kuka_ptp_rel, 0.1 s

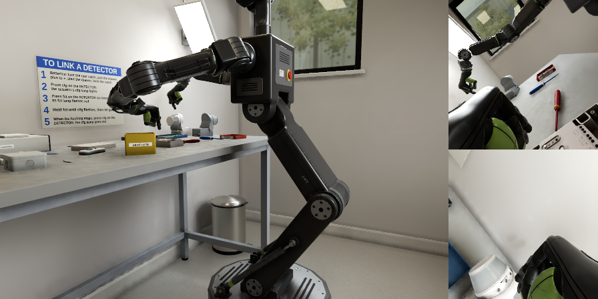R joints 85 32 -71 56 60 -66 9, 704 -291 1022, 3 -20 -98, 98 18 0, 0, tips 21 44 81, 17 48 124, 6 43 74, -10 40 66, -22 38 60. L joints 62 55 -74 85 144 -66 -89, 446 156 928, -6 -51 -86, 9 86 -51, 0, tips 21 -44 80, 18 -47 124, 6 -44 74, -10 -41 66, -22 -39 60. Torso joints 426. Base. Camera -474 1201 988, 49 -86 -12, -87 -49 -1

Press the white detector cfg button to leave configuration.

R: PTP_REL {A1 -0.67, A2 0.43, A3 -0.15, A4 1.16, A5 -0.73, A6 0.33, A7 1.19}
